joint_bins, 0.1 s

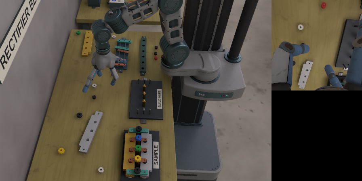R joints 84 -12 4 114 -1 62 -122, 177 -473 141, 0 1 -100, 64 77 1, 64, tips 0 -39 158, 124 0 138, 0 45 158, -124 0 138. Torso joints 588. Base. Camera 1127 -303 1122, -67 -2 -75, -5 100 1

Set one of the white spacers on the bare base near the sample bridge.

131 133 139 126 127 119 132 68 128 128 128 128 128 128 128 125 128 128 128 128 128 128 128 128
